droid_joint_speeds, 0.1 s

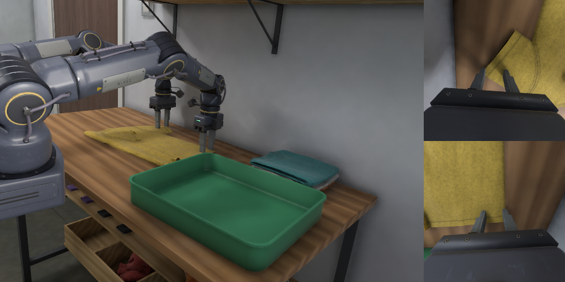R joints -4 77 17 39 -39 72 -78, 665 -88 14, 0 -1 -100, 98 20 0, 36. L joints 6 77 11 29 -32 75 -74, 692 234 15, 0 -1 -100, -98 -20 0, 40. Torso joints 507. Base. Camera -84 -913 392, 65 70 -30, 75 -66 8

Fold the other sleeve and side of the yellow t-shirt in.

[0.01, 0.04, -0.01, -0.04, 0.00, -0.01, -0.02, 0.67, 0.00, 0.01, 0.00, 0.01, 0.00, -0.01, 0.01, 0.64, 0.000, 0.000, 0.000, 0.00]
